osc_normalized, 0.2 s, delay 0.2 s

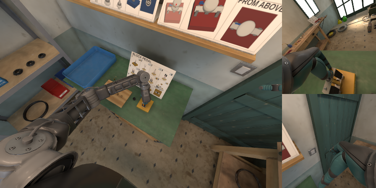R 539 -258 612, 49 29 -82, 50 -87 0, 96, tips 15 -12 123, 21 106 124, 4 106 125, -13 107 122. L 464 149 141, 1 0 -100, 71 70 1, 1, tips 15 -35 124, 16 -58 125, 7 -45 64, -10 -42 56. Base. Head 31 64. Camera 213 31 845, 38 22 -90, 51 -86 0

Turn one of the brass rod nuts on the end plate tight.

[0.000, 0.000, 0.000, 0.000, 0.000, 0.000, -1.00, 0.000, 0.000, 0.000, 0.000, 0.000, 0.000, 0.000, 0.000, 0.000, 0.000, 0.000, 0.000, 0.003, -0.002, 0.002, 0.001, 0.001, 0.634, 0.91, 0.000, 0.000, 0.000, 0.000, 0.000, 0.000, 0.000, 0.000, 0.000, 0.000, 0.000, 0.000, 0.000, 0.000, 0.000, 0.000, 0.000]
